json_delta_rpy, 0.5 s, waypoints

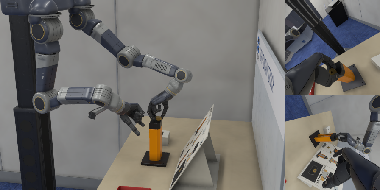R 449 -189 263, 64 0 -77, 0 100 0, 60, tips 15 -4 125, 15 98 125, 6 43 74, -10 41 66, -22 39 60. L 485 75 220, -1 0 -100, 99 12 -1, 16, tips 21 -32 123, 24 -60 124, 5 -66 126, -10 -43 56, -22 -42 51. Base. Camera 772 -1723 871, -19 94 -29, 98 19 -1

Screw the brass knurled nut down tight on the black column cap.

{"right": {"position": {"x": 0.1, "y": -1.2, "z": -0.2}, "rotation": {"roll": -0.4, "pitch": 0.8, "yaw": 0.1}, "thumb": {"thumb_x": -0.1, "thumb_y": 1.0, "thumb_z": 0.0}, "index": {"index_x": 0.1, "index_y": -0.4, "index_z": 0.0}, "middle": {"middle_x": 0.0, "middle_y": 0.0, "middle_z": 0.1}, "ring": {"ring_x": 0.0, "ring_y": 0.0, "ring_z": -0.2}, "little": {"little_x": 0.2, "little_y": 0.0, "little_z": -0.6}}, "left": {"position": {"x": -0.5, "y": -0.9, "z": 0.3}, "rotation": {"roll": -0.1, "pitch": -0.4, "yaw": -0.8}, "grip": 0.01, "thumb": {"thumb_x": -13.0, "thumb_y": -20.2, "thumb_z": -7.9}, "index": {"index_x": -0.8, "index_y": 5.9, "index_z": -1.8}, "middle": {"middle_x": 0.8, "middle_y": 14.7, "middle_z": -6.3}, "ring": {"ring_x": -0.2, "ring_y": -0.3, "ring_z": -0.1}, "little": {"little_x": 0.4, "little_y": 0.0, "little_z": -0.1}}, "base": {"forward": -0.3, "left": -0.4, "turn_left": 0.0}}
